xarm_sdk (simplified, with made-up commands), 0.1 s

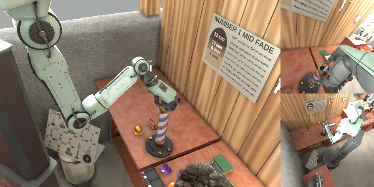R 465 -291 1077, 14 1 -99, 10 -99 0, 35, tips 20 18 149, 20 90 150, 8 53 79, -13 51 71. Base. Camera -323 -575 1836, 68 37 -64, 51 -86 5
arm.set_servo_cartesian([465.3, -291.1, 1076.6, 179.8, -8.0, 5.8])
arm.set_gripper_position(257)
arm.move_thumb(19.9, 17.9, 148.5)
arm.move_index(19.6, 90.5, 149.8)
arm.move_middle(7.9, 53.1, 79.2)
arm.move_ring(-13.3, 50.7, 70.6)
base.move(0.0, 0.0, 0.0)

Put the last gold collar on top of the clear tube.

arm.set_servo_cartesian([465.4, -289.7, 1076.0, 176.7, -7.8, 6.3])
arm.set_gripper_position(145)
arm.move_thumb(20.3, 23.6, 148.0)
arm.move_index(20.0, 85.7, 149.3)
arm.move_middle(7.9, 53.2, 80.0)
arm.move_ring(-13.3, 50.7, 70.5)
base.move(0.1, 0.0, 0.0)
